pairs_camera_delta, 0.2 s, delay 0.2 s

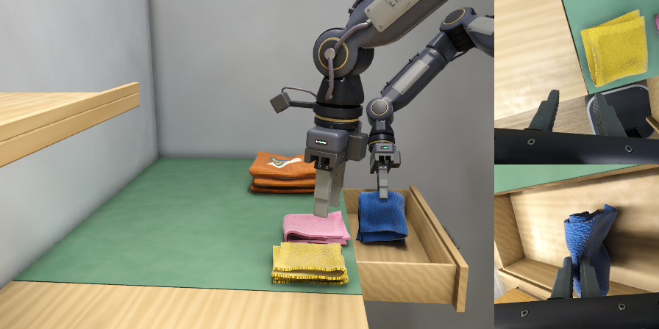R 339 77 1302, -5 95 -31, 11 31 94, 8. L 121 59 785, -6 96 29, 47 -23 85, 43. Base. Camera 1192, -2 -97 -25

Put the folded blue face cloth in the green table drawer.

R: position x=+3 y=+15 z=+34 rotation rx=+4.1 ry=+0.1 rz=-0.4 grip=-4 | L: position x=+0 y=+0 z=+0 rotation rx=+0.1 ry=+0.0 rz=+0.0 | base forward=+0 left=+0 turn_left=+0.0
